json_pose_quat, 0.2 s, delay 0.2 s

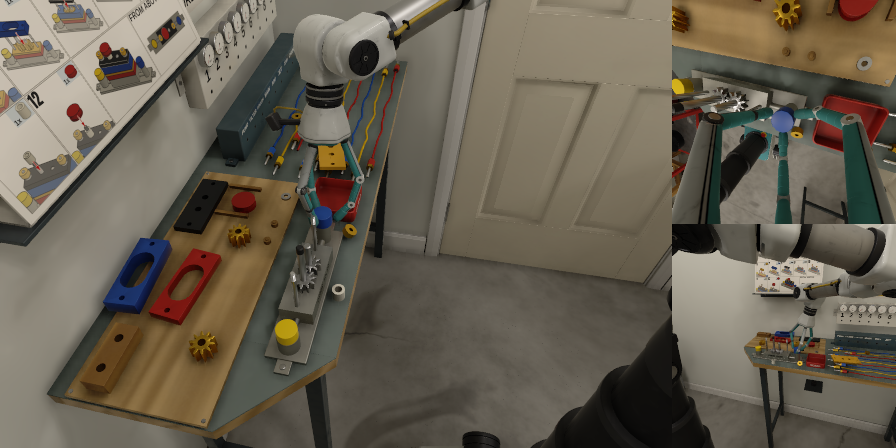R 481 -279 63, 0 26 -96, -34 -91 -25, 36, tips 0 -26 199, 20 13 197, -22 11 199. Base. Camera 314 303 663, 17 -67 -72, -98 -21 -3
{"arm": {"position": [0.481, -0.279, 0.063], "rotation": [0.130, -0.976, 0.170, 0.024], "gripper": 0.036, "thumb": [0.000, -0.026, 0.199], "index": [0.020, 0.013, 0.197], "middle": [-0.022, 0.011, 0.199]}, "base": [0.000, 0.000, 0.000]}

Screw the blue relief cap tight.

{"arm": {"position": [0.482, -0.279, 0.069], "rotation": [0.122, -0.934, -0.334, -0.042], "gripper": 0.041, "thumb": [0.000, -0.028, 0.199], "index": [0.023, 0.013, 0.198], "middle": [-0.024, 0.013, 0.199]}}
